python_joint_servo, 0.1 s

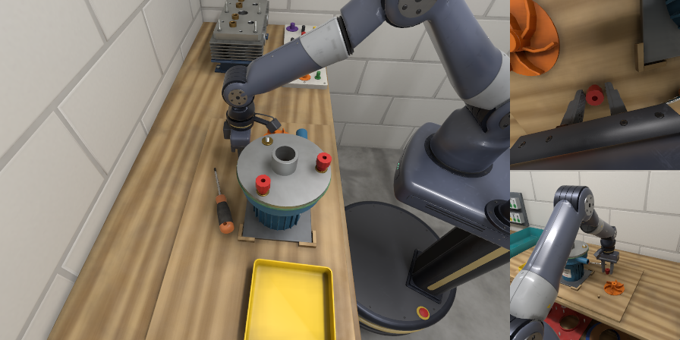R joints -30 59 60 0 60 0, 559 290 31, 0 0 -100, -51 86 0, 36. Torso joints 518. Base. Camera 262 693 596, 33 -52 -78, -85 -53 0
arm.servo_j([-0.524, 1.032, 1.051, 0.003, 1.055, -0.008])
arm.gripper.move(0.036)
torso.move(0.518)
base.move(0.000, 0.000, 0.000)

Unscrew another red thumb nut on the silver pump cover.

arm.servo_j([-0.524, 1.021, 1.049, 0.003, 1.068, -0.008])
